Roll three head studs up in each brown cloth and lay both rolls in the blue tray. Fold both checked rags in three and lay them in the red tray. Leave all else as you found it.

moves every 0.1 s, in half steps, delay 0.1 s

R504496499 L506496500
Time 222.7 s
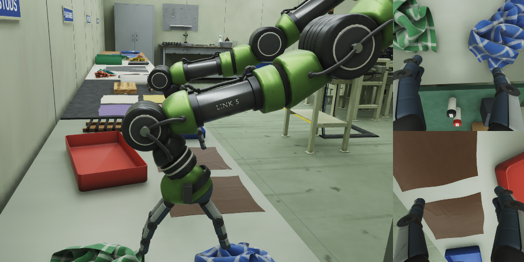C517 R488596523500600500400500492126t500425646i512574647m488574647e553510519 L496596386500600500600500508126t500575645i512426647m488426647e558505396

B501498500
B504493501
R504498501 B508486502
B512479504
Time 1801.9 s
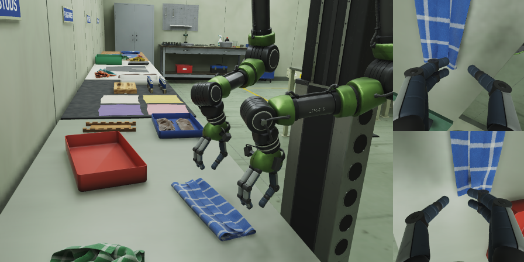C517 R511607511479597489414476454034t500474646i512525647m488525646e559525574 L540607451480597489586523546034t500526646i512475647m488475647e619526459

hold
hold
hold
R496498482t500498500i500502500m500502500 L485500501t500502500i500498500m500498500
R485500461 L468500500
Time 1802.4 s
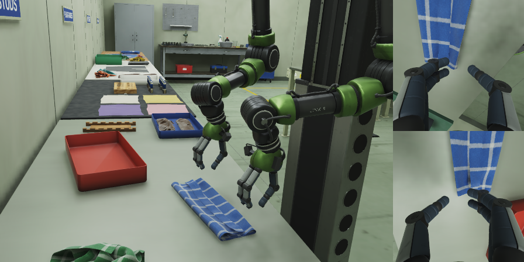C517 R511607511479597488414476454034t500474646i512525647m488525646e559525574 L540607451479597489586524546034t500526646i512475647m488475647e619526459

R473500434 L444502498
R464502417 L427502497501498498500
R457500412503498499500 L422502495
R455502418 L422502495501498496500
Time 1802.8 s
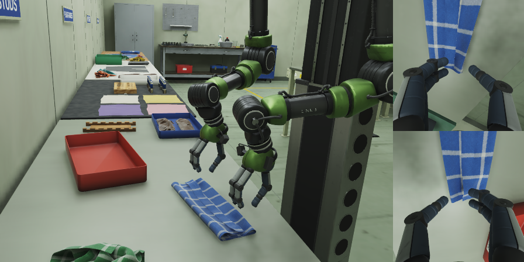C517 R507607501479597488414476454038t500472646i512527647m488527647e551528565 L532607450479597489585524546038t500528646i512473647m488473647e609528458

R454502434503498497500 L429504491501500496500
R454504449502500494500 L436506489504500495500
R452508461503500492500 L444510484504500493500
R451514469505500491500 L448514479505500491500
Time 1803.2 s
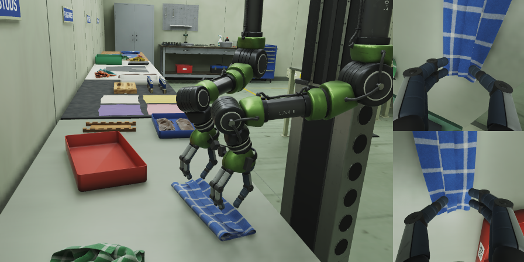C517 R500608492481598490415478453038t500472646i512527647m488527647e545529557 L522608449481598489586522547038t500528646i512473647m488473647e600529457

R456518475505500491500 L458518475505500491500
R462520481506500489500 L465520478506500489500
R473520487506500489500 L477520482506500489500
R484520492506500487500 L485520489506500487500
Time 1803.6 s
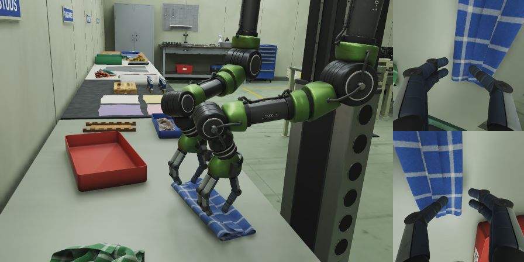C517 R492611487487599493413485452038t500472646i512527647m488527647e536528546 L514611445487599493587515548038t500528646i512473647m488473647e586528454

R491522495506500487500 L493520496506500487500
R495522496509500486500 L496522499507500485500
R497522497509500486500 L496522499509500486500
R496520499506500487500 L496520499508500488500
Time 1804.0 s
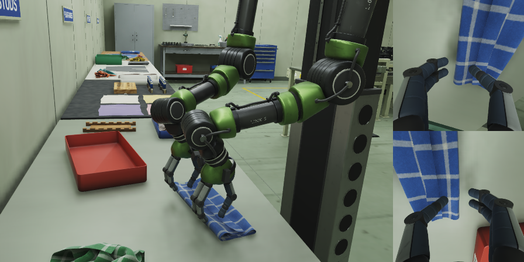C517 R491614486493600496413492452038t500472646i512527647m488527647e532528542 L512614444493600496587508548038t500528646i512473647m488473647e581528453

R498518499506500489500 L498518499506500489500
R502516501505500491500 L500516500505500491500
R502514501504500493500 L502514501505500491500
R503514503504500493500 L502514501504500493500
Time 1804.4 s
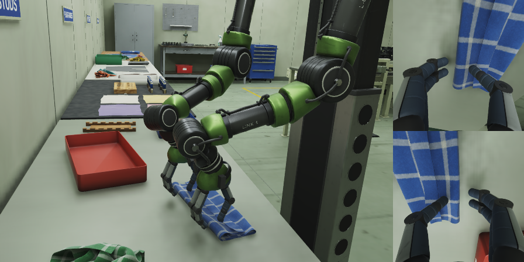C517 R490617486499600500412499452038t500472646i512527647m488527647e528526537 L512618444500600500588501548038t500528646i512473647m488473647e574526452

R502512501 L502510501502500494500
R500508500502500494500 L502508501501500496500
L502504501501500496500
hold
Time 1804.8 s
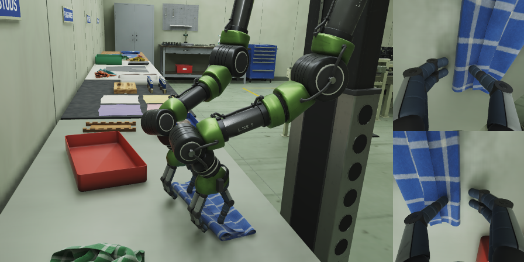C517 R491619486502600502412503452038t500472646i512527647m488527647e525525534 L512620444503600501588497548038t500528646i512473647m488473647e570525451

hold
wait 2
R502500501 L502500501
R502502501
R502504501 L502502501
